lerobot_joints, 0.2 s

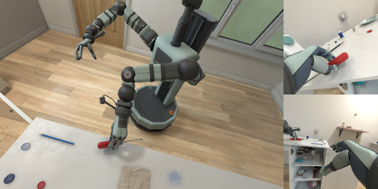R joints 144 60 26 105 -13 -19 -30, 549 -181 852, 11 79 -60, 88 20 43, 81, tips 13 -10 103, 18 89 104, 3 90 105, -11 90 102. L joints 130 14 41 78 76 12 33, 649 295 812, 43 15 -89, -39 -86 -33, 17, tips 13 -25 104, 20 -54 105, 4 -55 105, -8 -36 47. Torso joints 432. Camera 716 444 1333, -46 -43 -78, -80 57 17
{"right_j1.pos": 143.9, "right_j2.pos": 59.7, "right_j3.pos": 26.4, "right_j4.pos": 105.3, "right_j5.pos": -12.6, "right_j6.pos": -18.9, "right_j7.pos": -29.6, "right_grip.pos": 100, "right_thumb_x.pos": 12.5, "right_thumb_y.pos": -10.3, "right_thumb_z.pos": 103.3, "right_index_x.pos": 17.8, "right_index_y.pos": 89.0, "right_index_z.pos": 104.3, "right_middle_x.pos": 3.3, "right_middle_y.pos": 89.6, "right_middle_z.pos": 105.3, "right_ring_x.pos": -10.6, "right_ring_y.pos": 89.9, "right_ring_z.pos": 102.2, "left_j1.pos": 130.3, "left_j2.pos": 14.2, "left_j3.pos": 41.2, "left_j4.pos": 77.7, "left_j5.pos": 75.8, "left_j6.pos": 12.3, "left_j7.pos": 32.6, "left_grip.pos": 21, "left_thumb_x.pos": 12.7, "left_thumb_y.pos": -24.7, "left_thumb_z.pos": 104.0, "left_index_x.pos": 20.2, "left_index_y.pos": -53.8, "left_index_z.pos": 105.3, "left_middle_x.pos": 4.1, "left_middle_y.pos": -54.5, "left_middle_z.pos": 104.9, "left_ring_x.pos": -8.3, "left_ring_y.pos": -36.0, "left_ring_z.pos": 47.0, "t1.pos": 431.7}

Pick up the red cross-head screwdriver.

{"right_j1.pos": 144.0, "right_j2.pos": 59.7, "right_j3.pos": 26.5, "right_j4.pos": 105.3, "right_j5.pos": -12.6, "right_j6.pos": -18.9, "right_j7.pos": -29.6, "right_grip.pos": 100, "right_thumb_x.pos": 12.5, "right_thumb_y.pos": -10.3, "right_thumb_z.pos": 103.3, "right_index_x.pos": 17.8, "right_index_y.pos": 89.0, "right_index_z.pos": 104.3, "right_middle_x.pos": 3.3, "right_middle_y.pos": 89.6, "right_middle_z.pos": 105.3, "right_ring_x.pos": -10.6, "right_ring_y.pos": 89.9, "right_ring_z.pos": 102.2, "left_j1.pos": 131.7, "left_j2.pos": 10.2, "left_j3.pos": 34.8, "left_j4.pos": 76.9, "left_j5.pos": 79.3, "left_j6.pos": 5.1, "left_j7.pos": 40.7, "left_grip.pos": 2, "left_thumb_x.pos": 16.7, "left_thumb_y.pos": -56.8, "left_thumb_z.pos": 88.9, "left_index_x.pos": 17.5, "left_index_y.pos": -36.7, "left_index_z.pos": 98.4, "left_middle_x.pos": 4.3, "left_middle_y.pos": -39.5, "left_middle_z.pos": 97.9, "left_ring_x.pos": -8.3, "left_ring_y.pos": -35.8, "left_ring_z.pos": 47.1, "t1.pos": 431.5}
